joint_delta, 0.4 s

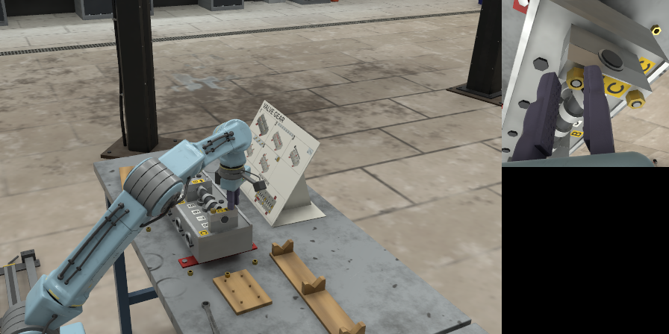R joints 7 40 51 70 -61 100 -121, 602 189 183, -1 -1 -100, -76 -65 1, 20. Torso joints 438. Base. Camera 83 -1005 922, 39 81 -43, 90 -43 1

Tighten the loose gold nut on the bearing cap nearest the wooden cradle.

R500499500501501499500480 B500500500
